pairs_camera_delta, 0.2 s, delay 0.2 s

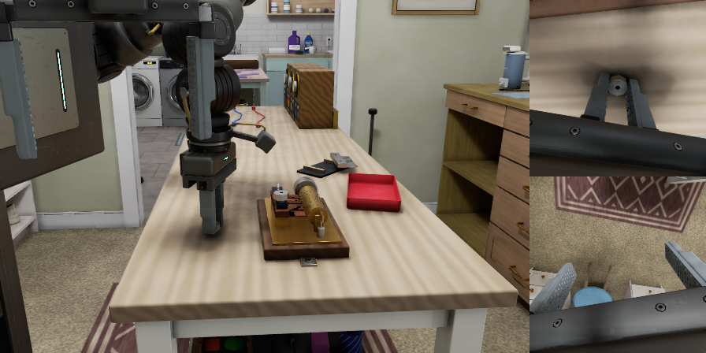R -103 -34 334, 0 95 30, 89 -14 43, 110. L -82 72 744, 0 95 30, -25 29 -92, 22. Camera 307, 0 -95 -30

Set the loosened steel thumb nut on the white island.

R: position x=+0 y=+0 z=+0 | L: position x=+0 y=+1 z=+0 rotation rx=+0.0 ry=-0.1 rz=-0.1 grip=+13
